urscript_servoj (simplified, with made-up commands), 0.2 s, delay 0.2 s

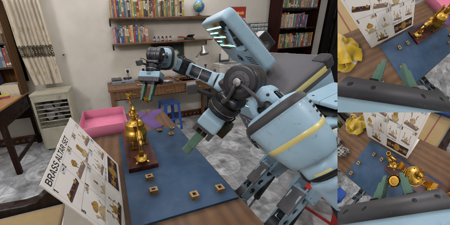R joints 151 55 -93 104 -72 74 6, 550 -217 294, 36 37 -85, 71 -70 0, 32. L joints 108 50 -39 115 89 -96 -165, 515 212 275, 40 -41 -82, -71 -70 0, 40. Torso joints 326. Base. Camera 695 637 533, -26 -90 -34, -95 29 -5
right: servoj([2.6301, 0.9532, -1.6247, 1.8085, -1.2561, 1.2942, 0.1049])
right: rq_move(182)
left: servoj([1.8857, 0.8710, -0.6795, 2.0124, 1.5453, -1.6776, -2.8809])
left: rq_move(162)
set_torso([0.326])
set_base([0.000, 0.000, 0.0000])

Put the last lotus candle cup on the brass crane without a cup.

right: servoj([2.6114, 0.7003, -1.6399, 1.5768, -1.2643, 1.2533, 0.1172])
right: rq_move(255)
left: servoj([1.8874, 0.8697, -0.6795, 2.0128, 1.5458, -1.6785, -2.8793])
set_base([0.000, 0.000, -0.0001])
